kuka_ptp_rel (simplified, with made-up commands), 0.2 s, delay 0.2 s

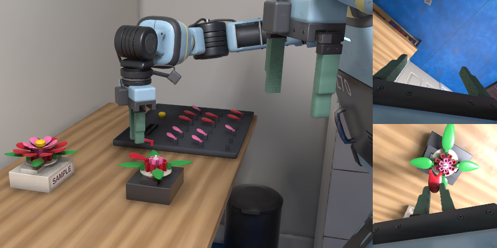R joints 102 18 -78 80 78 -96 37, 552 -69 127, 1 1 -100, -40 91 1, 20. L joints 131 76 -72 130 -64 113 -107, 321 345 330, 1 0 -100, -25 97 0, 110. Torso joints 432. Base. Camera 475 902 470, -3 -95 -31, -100 3 2

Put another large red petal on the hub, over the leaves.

R: PTP_REL {A1 0.03, A2 -2.26, A3 -0.18, A4 -2.67, A5 -0.36, A6 0.28, A7 -1.43}
R: GRIP(18.0)
L: PTP_REL {A1 -0.02, A2 0.06, A3 -0.01, A4 -0.02, A5 -0.03, A6 -0.01, A7 -0.08}
